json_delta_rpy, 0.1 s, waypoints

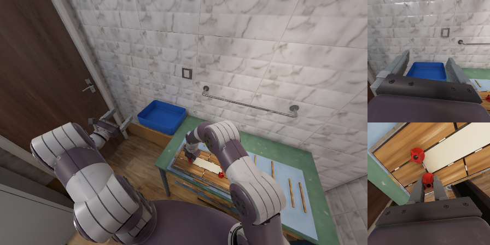R 430 47 96, 2 0 -100, -54 -84 -1, 26. L 443 431 400, 98 -16 7, -14 -97 -21, 94. Base. Camera 22 18 823, 70 14 -70, 19 -98 0

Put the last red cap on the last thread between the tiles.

{"right": {"position": {"x": -0.2, "y": -1.4, "z": -9.7}, "grip": 0.00}, "left": {"position": {"x": 0.2, "y": -0.2, "z": 0.0}, "rotation": {"roll": 0.0, "pitch": -0.1, "yaw": 0.0}}, "base": {"forward": 0.1, "left": 0.7, "turn_left": 0.0}}
